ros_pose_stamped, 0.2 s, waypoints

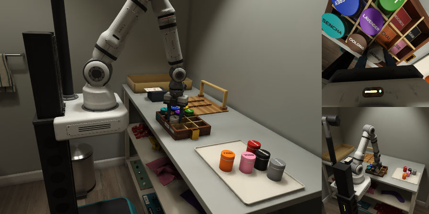R 403 -80 70, 0 0 -100, 72 -70 0, 48. Base. Camera -27 -955 497, 35 87 -36, 93 -36 4
pose: {position: {x: 0.4027, y: -0.0795, z: 0.0704}, orientation: {x: 0.921, y: 0.389, z: -0.001, w: 0.000}}
gripper: {position: 0.0484}
base: {forward: 0.0000, left: 0.0000, turn_left: 0.000}

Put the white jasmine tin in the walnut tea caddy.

pose: {position: {x: 0.4018, y: -0.0798, z: 0.0682}, orientation: {x: 0.921, y: 0.389, z: 0.000, w: 0.001}}
gripper: {position: 0.0639}
